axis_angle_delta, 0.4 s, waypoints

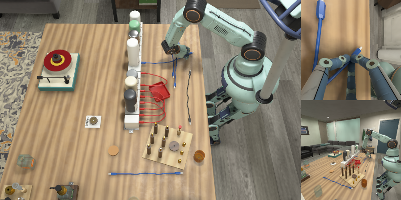R 277 -234 25, -54 -39 -75, -81 48 33, 4, tips 0 -11 147, 6 3 147, -10 7 148. Base. Camera 505 965 1469, 1 -50 -87, -100 -1 0

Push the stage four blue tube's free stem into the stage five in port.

position: 0.0 0.0 4.8; rotation: 0.11 0.66 -0.74 0.1; gripper: 0.4; thumb: 0.0 2.1 -1.3; index: -2.7 -1.5 -2.2; middle: 2.6 -1.7 -2.1
base: 0.0 0.0 0.0
